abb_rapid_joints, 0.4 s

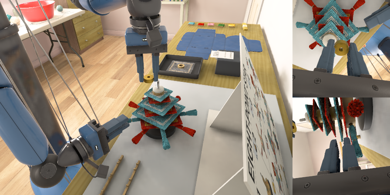R joints 24 7 39 93 -87 136, 448 -134 79, 47 88 0, 0 0 -100, 12. L joints -34 29 77 0 -107 142, 515 -77 213, 0 0 -100, -95 -32 0, 27. Torso joints 816. Base. Camera 664 -502 473, -28 75 -59, 95 31 -6
T_ROB_R: MoveAbsJ [23.6,7.2,39.2,93.3,-86.8,136.1], vmax, fine, tool0;
T_ROB_R: g_MoveTo 11.7;
T_ROB_L: MoveAbsJ [-33.9,29.2,77.3,-0.2,-106.6,142.5], vmax, fine, tool0;
T_ROB_L: g_MoveTo 26.8;
Set_torso [815.9];
Set_base [0.0,0.0,0.0];

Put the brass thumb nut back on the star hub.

T_ROB_R: MoveAbsJ [23.6,7.3,38.9,93.3,-86.9,135.9], vmax, fine, tool0;
T_ROB_L: MoveAbsJ [-31.2,30.1,74.7,-0.4,-105.0,167.4], vmax, fine, tool0;
T_ROB_L: g_MoveTo 0.0;
